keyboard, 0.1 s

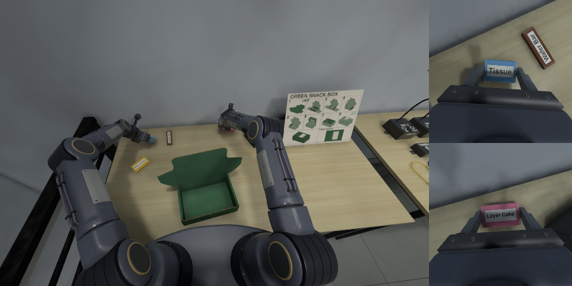R 83 766 722, 5 87 50, 100 0 -9, 84. L -389 766 631, 21 87 45, 91 0 -42, 74. Base. Head -5 52. Camera 797, 0 79 61, 100 0 0

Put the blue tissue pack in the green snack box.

R> r18 x6 L> d1 r18 x8
